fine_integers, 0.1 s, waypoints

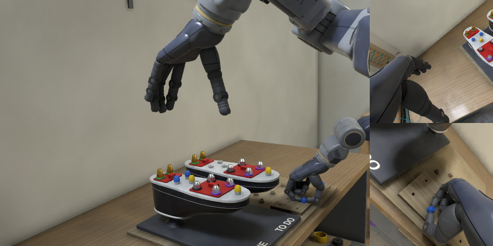R 425 -240 14, 0 -1 -100, 97 25 0, 4, tips 18 32 106, 19 59 107, 7 44 73, -10 41 65, -22 39 59. L 393 265 380, 0 0 -100, -100 0 0, 96, tips 15 12 123, 21 -106 124, 4 -106 125, -13 -107 122, -28 -104 102. Base. Camera 2 747 482, 64 -74 -20, -77 -64 -6
42510,-23981,1414,19157,24832,-45,407,1773,3202,10562,1862,5862,10676,673,4357,7284,-959,4051,6508,-2158,3904,5909,39260,26540,38043,22214,-22211,-53,9600,1506,1200,12308,2108,-10567,12423,400,-10620,12530,-1252,-10690,12154,-2812,-10438,10222,0,0,0

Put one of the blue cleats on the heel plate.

42510,-23981,3414,19153,24830,-36,43,1839,3887,10333,1949,5360,10464,674,4359,6870,-956,4049,6081,-2021,4005,5486,39179,26488,38108,22214,-22212,-30,9600,1506,1198,12309,2108,-10565,12424,400,-10619,12530,-1252,-10691,12154,-2812,-10437,10222,-4,-20,3
